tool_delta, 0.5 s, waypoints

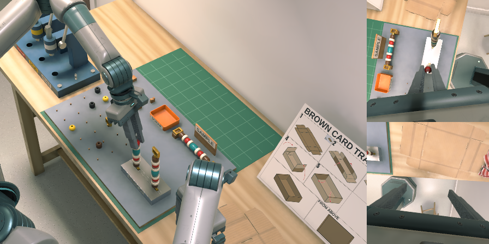R 97 1208 715, 0 100 0, 55 0 -84, 128. L -70 1315 1119, 22 97 -14, -54 0 -84, 20. Base. Camera 1480, 4 74 68, 100 -5 0

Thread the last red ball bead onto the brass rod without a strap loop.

R500500500500500500500 L500500500499500500514 B501500500
